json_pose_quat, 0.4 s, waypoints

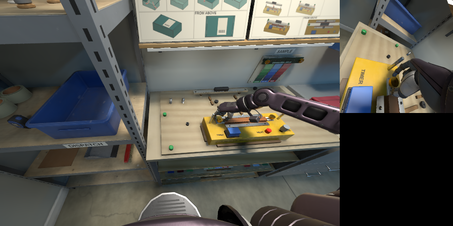R 452 -278 104, 0 -1 -100, 57 82 0, 15, tips 6 22 105, 20 60 106, 5 37 58, -8 34 52, -18 35 47. Base. Camera 129 -9 543, 66 -4 -75, -7 -100 0
{"arm": {"position": [0.452, -0.278, 0.104], "rotation": [0.003, 0.296, 0.955, -0.003], "gripper": 0.015, "thumb": [0.006, 0.022, 0.105], "index": [0.020, 0.060, 0.106], "middle": [0.005, 0.037, 0.058], "ring": [-0.008, 0.034, 0.052], "little": [-0.018, 0.035, 0.047]}, "base": [0.000, 0.000, 0.000]}

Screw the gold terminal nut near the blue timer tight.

{"arm": {"position": [0.453, -0.279, 0.104], "rotation": [0.000, 0.300, 0.954, -0.001], "gripper": 0.000, "thumb": [0.006, 0.038, 0.104], "index": [0.022, 0.044, 0.104], "middle": [0.005, 0.037, 0.057]}}
